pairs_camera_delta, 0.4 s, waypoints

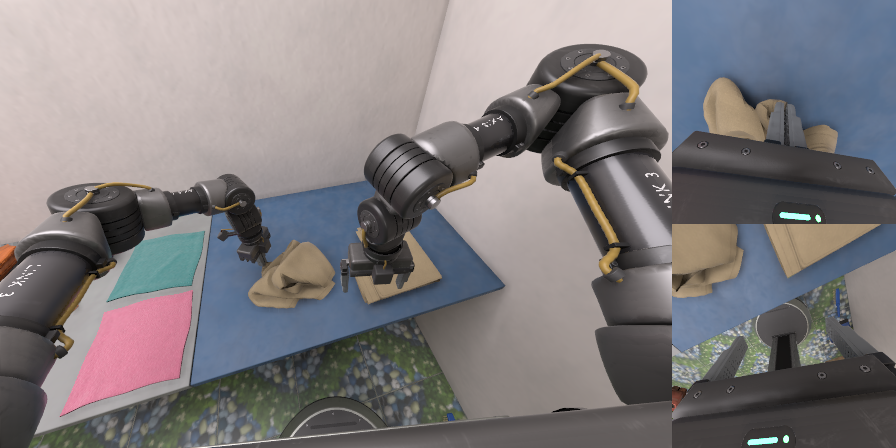R 80 132 491, 0 70 72, 100 -5 5, 110. L -249 126 755, 0 70 72, 24 -69 68, 3. Base. Camera 682, 0 -70 -72

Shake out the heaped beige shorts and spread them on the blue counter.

R: position x=+0 y=+0 z=+0 | L: position x=-6 y=-34 z=-27 rotation rx=+0.0 ry=-0.1 rz=+0.0 grip=-2 | base forward=+0 left=+0 turn_left=+0.0
